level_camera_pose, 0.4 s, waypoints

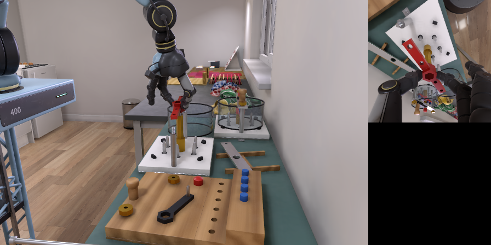R -23 207 919, 15 94 29, -77 -7 64, 28, tips 0 -27 175, 30 93 177, 0 24 178, -30 93 176. Camera 406, 0 29 96, 100 1 0
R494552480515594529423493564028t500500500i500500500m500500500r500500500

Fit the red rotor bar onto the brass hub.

R494553480516594529423493563013t500508498m500487496r500501500
